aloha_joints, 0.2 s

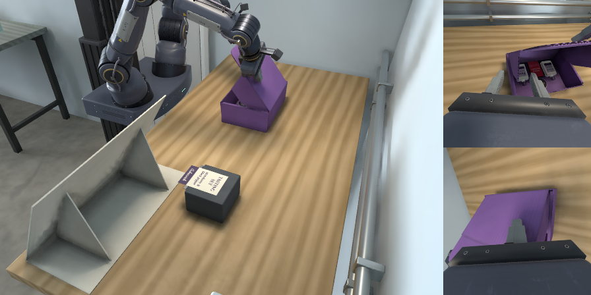R joints -24 37 -25 74 27 68 -5, 563 -81 952, 8 50 -86, -1 -86 -50, 0. L joints -76 11 -66 130 4 -4 -13, 471 126 952, 76 -24 -60, -27 -96 4, 55. Torso joints 406. Base. Camera 853 -1066 1459, -31 72 -62, 92 40 0
[-1.325, 0.197, -1.148, 2.276, 0.078, -0.067, -0.232, 0.50, -0.414, 0.649, -0.442, 1.292, 0.467, 1.193, -0.084, 0.00, 0.406, 0.000, 0.000, 0.000]

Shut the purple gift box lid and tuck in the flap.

[-1.004, 0.109, -0.845, 2.298, -0.091, -0.116, -0.202, 0.50, -0.414, 0.649, -0.443, 1.292, 0.466, 1.193, -0.084, 0.00, 0.406, 0.000, 0.000, 0.000]
